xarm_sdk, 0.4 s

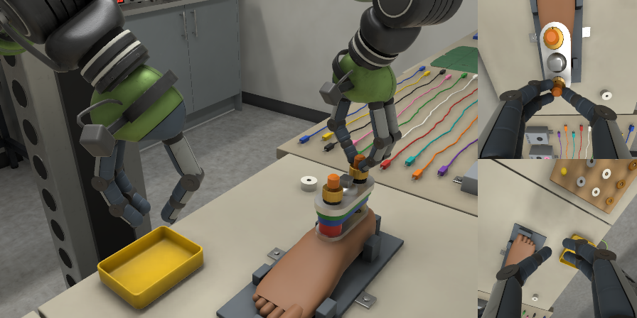R 529 -269 200, 0 0 -100, -85 -52 0, 17, tips 0 -17 145, 12 16 147, -12 16 147. L 612 40 161, 7 0 -100, -98 18 -7, 10, tips 0 14 144, 12 -15 147, -12 -12 146. Base. Camera 865 -500 464, -60 65 -47, 75 66 -4
right.set_servo_cartesian([528.8, -269.2, 199.8, -179.9, -0.3, -58.6])
right.set_gripper_position(111)
right.move_thumb(0.0, -17.3, 145.2)
right.move_index(11.5, 16.4, 146.9)
right.move_middle(-11.5, 16.4, 146.9)
left.set_servo_cartesian([612.5, 39.9, 160.8, -175.9, 0.5, -100.5])
left.set_gripper_position(68)
left.move_thumb(0.0, 13.9, 144.3)
left.move_index(11.5, -14.7, 146.6)
left.move_middle(-11.5, -11.8, 145.7)
base.move(0.0, 0.0, 0.0)

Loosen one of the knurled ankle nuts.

right.set_servo_cartesian([529.8, -269.8, 199.3, -180.0, -0.2, -58.6])
right.set_gripper_position(113)
right.move_thumb(0.0, -17.5, 146.0)
right.move_index(11.5, 16.7, 147.0)
right.move_middle(-11.5, 16.7, 147.0)
left.set_servo_cartesian([610.9, 36.3, 155.2, -176.4, -0.1, -40.2])
left.set_gripper_position(0)
left.move_thumb(0.0, 9.4, 143.7)
left.move_index(11.5, -10.1, 145.6)
left.move_middle(-11.5, -9.8, 144.8)
base.move(0.2, -0.2, 0.0)
